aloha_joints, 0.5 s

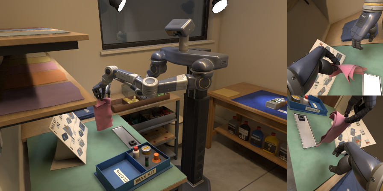R joints 75 46 -43 90 67 -99 -48, 436 -412 982, 0 0 -100, 78 62 0, 40, tips 15 19 125, 24 74 126, 6 75 126, -10 40 66, -22 39 60. L joints -26 88 -72 40 67 -64 12, 525 -281 1070, 0 0 -100, -59 81 0, 0, tips 8 -38 124, 23 -47 124, 10 -55 127, -10 -43 56, -22 -42 51. Torso joints 617. Base. Camera 955 988 1576, -49 -80 -35, -85 53 -3
[-0.455, 1.533, -1.249, 0.705, 1.162, -1.113, 0.212, 0.00, 0.008, -0.038, 0.124, 0.023, -0.047, 0.124, 0.010, -0.055, 0.127, -0.010, -0.043, 0.056, -0.022, -0.042, 0.051, 1.309, 0.801, -0.748, 1.572, 1.173, -1.734, -0.846, 0.42, 0.015, 0.019, 0.125, 0.024, 0.074, 0.126, 0.006, 0.075, 0.126, -0.010, 0.040, 0.066, -0.022, 0.039, 0.060, 0.617, 0.000, 0.000, 0.000]

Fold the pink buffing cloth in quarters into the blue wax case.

[-0.473, 1.529, -1.233, 0.653, 1.187, -1.100, 0.130, 0.00, 0.017, -0.062, 0.115, 0.021, -0.039, 0.121, 0.006, -0.040, 0.119, -0.010, -0.043, 0.056, -0.021, -0.041, 0.051, 1.309, 0.801, -0.748, 1.571, 1.173, -1.734, -0.846, 0.42, 0.015, 0.019, 0.125, 0.024, 0.074, 0.126, 0.006, 0.075, 0.126, -0.010, 0.040, 0.065, -0.021, 0.039, 0.060, 0.617, 0.000, 0.000, 0.000]
